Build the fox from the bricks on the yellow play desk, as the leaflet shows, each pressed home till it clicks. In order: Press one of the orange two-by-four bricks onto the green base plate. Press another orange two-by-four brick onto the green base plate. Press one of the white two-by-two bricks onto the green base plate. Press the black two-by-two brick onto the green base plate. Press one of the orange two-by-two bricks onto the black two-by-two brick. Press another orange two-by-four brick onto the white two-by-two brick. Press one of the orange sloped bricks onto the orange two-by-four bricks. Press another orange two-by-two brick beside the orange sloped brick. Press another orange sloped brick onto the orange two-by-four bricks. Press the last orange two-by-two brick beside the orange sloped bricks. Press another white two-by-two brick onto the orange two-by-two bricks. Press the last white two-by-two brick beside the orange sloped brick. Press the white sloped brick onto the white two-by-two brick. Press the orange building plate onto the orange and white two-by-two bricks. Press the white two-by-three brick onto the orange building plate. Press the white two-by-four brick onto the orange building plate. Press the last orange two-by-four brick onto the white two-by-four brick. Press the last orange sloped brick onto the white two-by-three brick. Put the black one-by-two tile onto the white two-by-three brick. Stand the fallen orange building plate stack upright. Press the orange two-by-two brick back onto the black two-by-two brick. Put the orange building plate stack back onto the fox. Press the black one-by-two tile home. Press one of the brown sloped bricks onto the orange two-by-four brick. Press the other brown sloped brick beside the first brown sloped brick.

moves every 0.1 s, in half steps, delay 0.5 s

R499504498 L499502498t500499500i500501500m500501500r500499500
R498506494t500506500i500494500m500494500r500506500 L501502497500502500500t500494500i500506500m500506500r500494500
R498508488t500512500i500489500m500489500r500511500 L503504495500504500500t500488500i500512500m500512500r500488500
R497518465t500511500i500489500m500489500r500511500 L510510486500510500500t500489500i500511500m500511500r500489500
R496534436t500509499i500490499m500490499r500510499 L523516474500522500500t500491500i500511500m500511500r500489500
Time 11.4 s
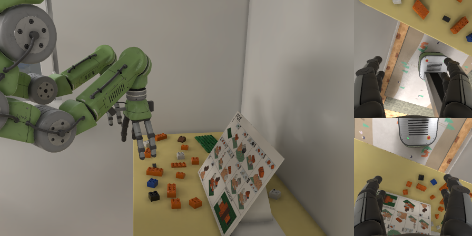C519 R470602482500600500452500588126t518426647i518574647m482574647r482426647e425569426 L430612578500600500548500412126t518574647i518426647m482426647r482574647e383570519

R494542418t500506500i500489500m500489500r500511500 L534520462500532500500t500494500i500511500m500511500r500489500
R494544411t500505500i500489500m500489500r500511500 L543524452500540500500t500495500i500511500m500511500r500489500
R495536432t500505500i500488500m500488500r500512500 L548528448501544497500t500495500i500511500m500511500r500489500
R496524461t500507500i500489500m500489500r500511500 L548530448499544498500t500493500i500511500m500511500r500489500
R499512484t500508500i500489500m500489500r500511500 L548530448500544500500t500492500i500511500m500511500r500489500
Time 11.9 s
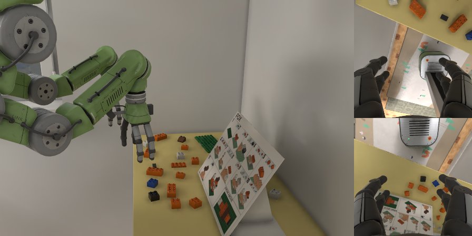C519 R470604477500600500452500588108t518438647i518562647m482562647r482438647e423571423 L432613576500600500542500409107t518562647i518438647m482438647r482562647e383570519

Rt500508500i500488500m500488500r500512500 L548530448500546500500t500492500i500512500m500512500r500489500
Rt500509500i500488500m500488500r500512500e503486501 L548530448499546498500t500492500i500512500m500512500r500488500e518514496
Rt500509500i500489500m500489500r500511500 L547530449497544499500t500491500i500511500m500511500r500489500
Rt500509500i500495500m500495500r500505500 L548528448497544499500t500491500i500505500m500505500r500495500
Rt500511500i500496500m500496500r500504500 L548528448499544498500t500489500i500504500m500504500r500496500
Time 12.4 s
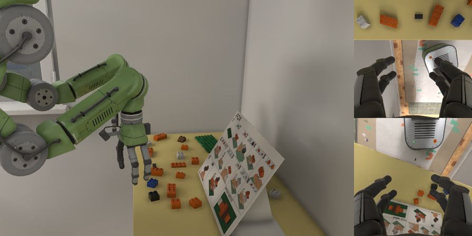C519 R469612460500600500452500588081t518448647i518545647m482545647r482455647e413577413 L444619563500600500505500400080t518552647i518455647m482455647r482545647e385574516

Rt500503500i500494499m500494499r500506499 L548530448499544498500t500499499i500503499m500503499r500497499
Rt500513497i500478494m500478494r500522494 L548528448499546498500t500491498i500516496m500516496r500484496
Rt500504500i500501500m500501500r500499500 L548528448499546498500t500496500i500501500m500501500r500499500
Rt500510498i500493498m500493498r500507498 L548530448500544500500i500497501m500497501r500503501
Rt500498501i500511502m500511502r500489502 L548528448499544498500t500499501
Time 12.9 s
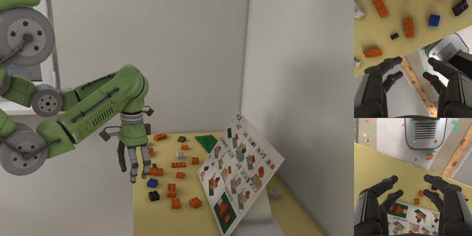C519 R469612460500600500452500588053t518462647i518531647m482531647r482469647e413576413 L458627549500600500462500407052t518538647i518469647m482469647r482531647e390579515

Rt500498501 L547528449499546498500
L548528448499546498500
Ri500503501m500503501r500497501 L548528448499544498500i500499500m500499500
L548528448499544498500
L548528448499544498500
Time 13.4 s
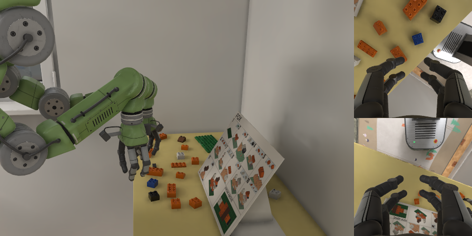C519 R469612460500600500452500588033t518473646i518522645m482522645r482478645e413576413 L471634536499600500430500429040t518530646i518475646m482475646r482526646e398581513

L547528451499544498500
L544530454500542500500
L534530464500532500500
L523528474499522498500
L512522486499512498500
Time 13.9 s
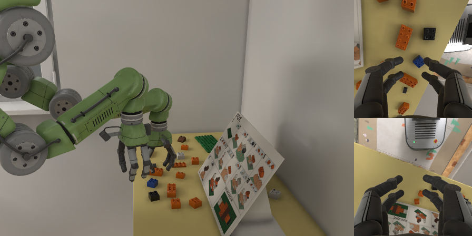C519 R469612460500600500452500588042t518471647i518529647m482529647r482471647e413576413 L486642521500600500405500469042t518529647i518471647m482471647r482528647e408581510

L503512495499504498500
R496504501 L500506500
hold
hold
hold
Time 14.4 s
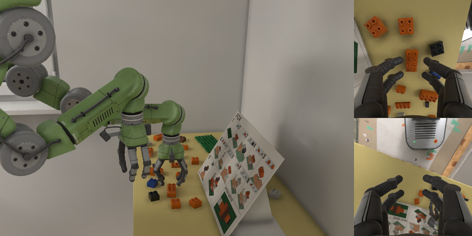C519 R469612460500600500452500588042t518471647i518529647m482529647r482471647e413576413 L495649511499600500400499499042t518529647i518471647m482471647r482529647e419579507

hold
hold
hold
R496506499
L497504499
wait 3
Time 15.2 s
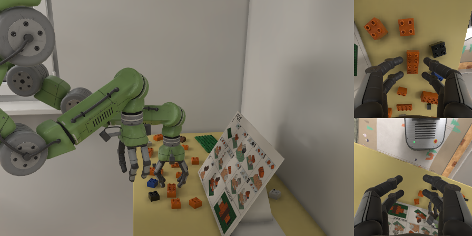C519 R469612460500600500452500588042t518471647i518529647m482529647r482471647e413576413 L496650511500600500400500500042t518529647i518471647m482471647r482529647e419580507

L501506502
L501510502
L501516502
L501520502
L501522502
L499522503t500497500i500503500m500503500r500497500
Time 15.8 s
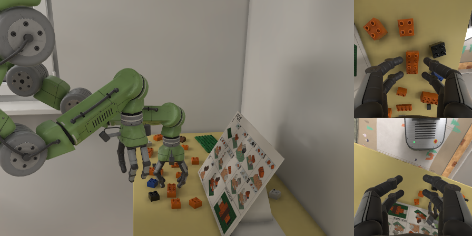C519 R469613460500600500452500588042t518471647i518529647m482529647r482471647e413577413 L496650511500600500400500500042t518529647i518471647m482471647r482529647e419580507

L500518500t500491500i500509500m500509500r500491500
L500514500t500488500i500512500m500512500r500488500
Lt500495498i500507498m500507498r500493498
Lt500486494i500520492m500520492r500480492
Lt500475488i500535482m500535482r500465482
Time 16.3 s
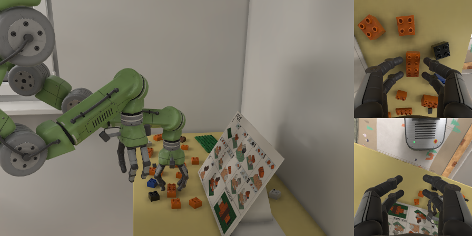C519 R469613460500600500452500588042t518471647i518529647m482529647r482471647e413577413 L496654511500600500400500500042t518529647i518471647m482471647r482529647e420580507

Lt500470485i500541476m500541476r500458476
hold
Lr500460477
hold
hold
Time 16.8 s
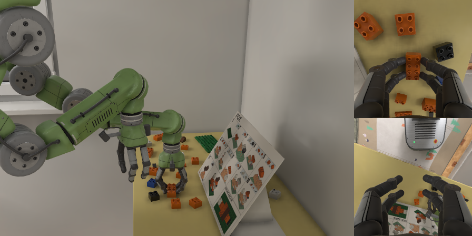C519 R469613460500600500452500588042t518471647i518529647m482529647r482471647e413577413 L496657511500600500400500500027t518521646i518479646m482479646r482521646e421580507

L500498500
L498492501
L498476507500496500500
L498460520500486500500
R496504501 L494454546498468501500
L489454575498448501500
L484460600500430500500
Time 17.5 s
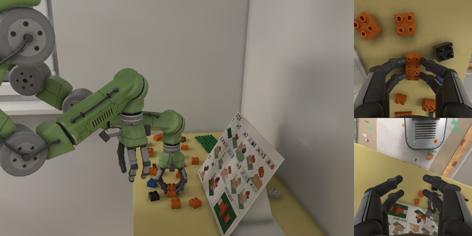C519 R469613460500600500452500588042t518471647i518529647m482529647r482471647e413577413 L496657511500600500400500500025t518520645i518479646m482479646r482520646e420580507

L483466615500420500500
L483468621500416500500
L483466623500414500500
L483468623500412500500
L481468622500414500500
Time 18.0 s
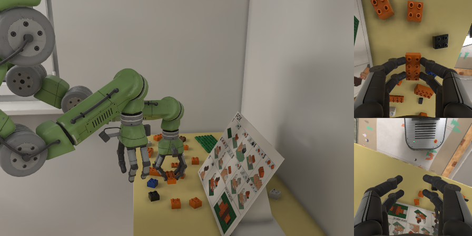C519 R469613460500600500452500588042t518471647i518529647m482529647r482471647e413577413 L494646521500600499403500476025t518520645i518479646m482479646r482520646e418578511

L482468619503414501500
L483468617503416501500
L485472602502428499500
L487478582502442499500
L491488551502464499500
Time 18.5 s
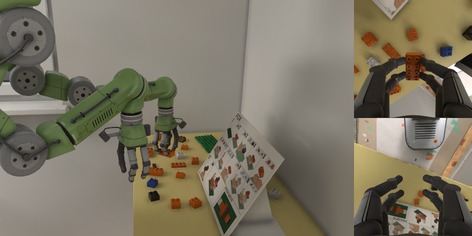C519 R469613460500600500452500588042t518471647i518529647m482529647r482471647e413577413 L490636554501600499450499414025t518520645i518479646m482479646r482520646e418572524

L495494525502482499500
L498498507
hold
hold
L499502498500500500500
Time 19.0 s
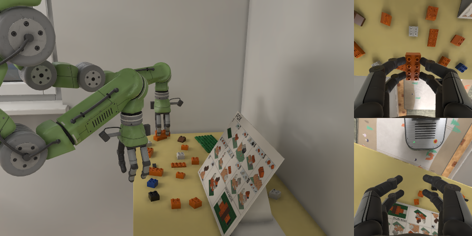C519 R469613460500600500452500588042t518471647i518529647m482529647r482471647e413577413 L486629581501600499514499401025t518520645i518479646m482479646r482520646e421562539

hold
B505500500
B513500500
B522500501
B530500501
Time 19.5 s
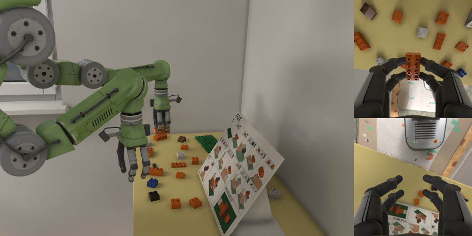C519 R469613460500600500452500588042t518471647i518529647m482529647r482471647e413577413 L485627586501600500526500404025t518520645i518479646m482479646r482520646e421561541

L508506504 B538500501
B544500501
B548500501
B550499501
B552499501
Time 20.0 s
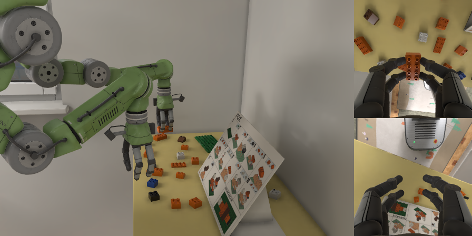C519 R474612463500600500452500588042t518471647i518529647m482529647r482471647e417577415 L489627589502600500527500404025t518520645i518479646m482479646r482520646e426561543

B552500501
B550500501
B547500501
B543500501
B536500501
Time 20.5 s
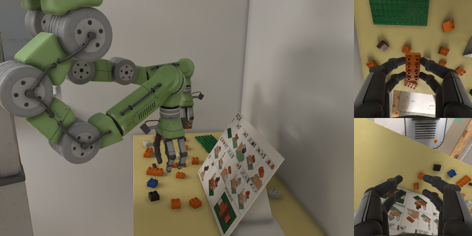C519 R497613476500600500451500587042t518471647i518529647m482529647r482471647e439577427 L512628602501600500527500404025t518520645i518479646m482479646r482520646e447561555

B529500501
B521500500
R494502496 B512500500
hold
hold
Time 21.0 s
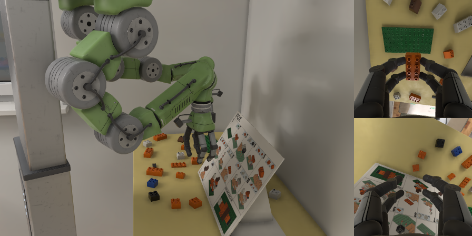C519 R520613489500600500451500587042t518471647i518529647m482529647r482471647e462577440 L535628615501600500527500404025t518520645i518479646m482479646r482520646e470561568

B500500500
R500512500e506496504 L500508500e506498504
R503528501e506512504 L503528501e505514503
R503544501e503528503 L503544501e503530501
R500552500e503536501 L502552499e503538501
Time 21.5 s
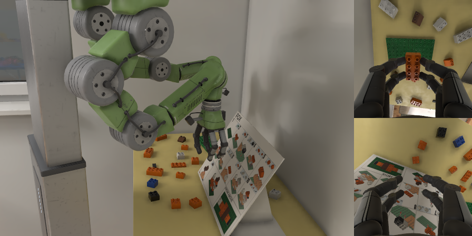C519 R526613493500600500451500587042t518471647i518529647m482529647r482471647e470577444 L541628619501600500528500404025t518520645i518479646m482479646r482520646e478561573

R497556497e500538500 L499552498e503540501
R495554497e501538502 L497550497e503540501
R497546497e503534503 L497544499e503538501
R499534498e506524504 L500532500e503532501
R500518500
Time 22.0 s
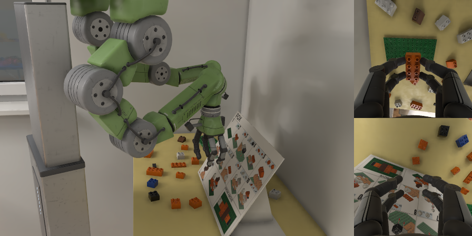C519 R526619493500600500451500587042t518471647i518529647m482529647r482471647e471581445 L541634619501600500528500404025t518520645i518479646m482479646r482520646e478566573

L500502500
hold
hold
hold
L502508499
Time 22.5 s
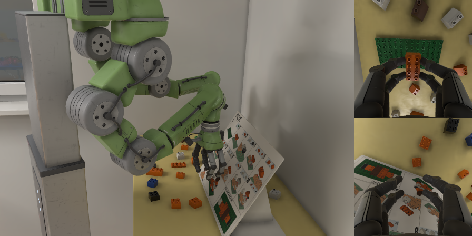C519 R526630493500600500451500587042t518471647i518529647m482529647r482471647e471594445 L541645619501600500527500404025t518520645i518479646m482479646r482520646e478578573

L506516498
L510528497
R497504499 L513536496500502500500
L510532497
L506520498
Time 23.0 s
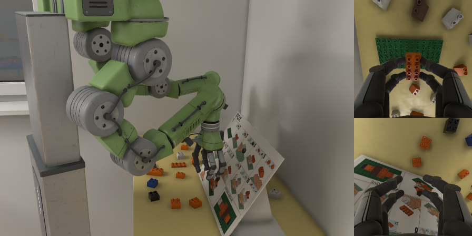C519 R526630493500600500451500587042t518471647i518529647m482529647r482471647e471594445 L541645619501600500527500404025t518520645i518479646m482479646r482520646e478578573

Lt500472487
hold
hold
hold
hold
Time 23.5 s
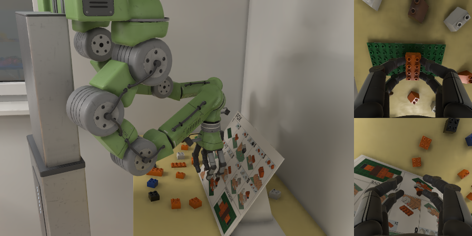C519 R526630493500600500451500587042t518471647i518529647m482529647r482471647e471594445 L544652619501600500527500404025t518520645i518479646m482479646r482520646e481579574

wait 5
L500504500
L500504500499500503500
L500506500
L500508500
L499510498
L500506500
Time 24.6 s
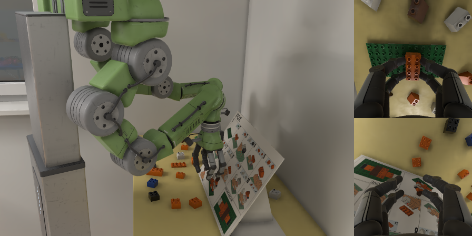C519 R526630493500600500451500587042t518471647i518529647m482529647r482471647e471594445 L544652619501600500527500404025t518520646i518479646m482479646r482520646e481579574

L500506500
L500508500
L499512498
L499518498
L499522498
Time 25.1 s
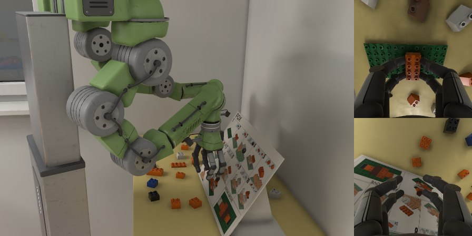C519 R526630493500600500451500587042t518471647i518529647m482529647r482471647e471594445 L544654619500600499527499404025t518520646i518479646m482479646r482520646e482578575

L499526498
L497530499
L497534499t500471486m500540478
hold
hold
